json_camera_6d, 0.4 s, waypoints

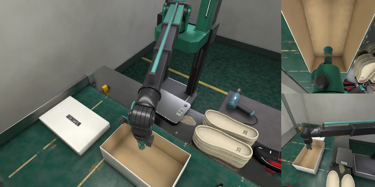R 5 209 683, 0 70 72, 40 -66 64, 40. Camera 1547, 0 -70 -71
{"arm": {"position": [0.005, 0.209, 0.683], "rotation": [-0.917, -0.286, 0.280, 0.400, -0.656, 0.640], "gripper": 0.040}}

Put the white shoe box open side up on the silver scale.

{"arm": {"position": [0.016, 0.219, 0.684], "rotation": [-0.917, -0.283, 0.281, 0.399, -0.655, 0.641], "gripper": 0.040}}
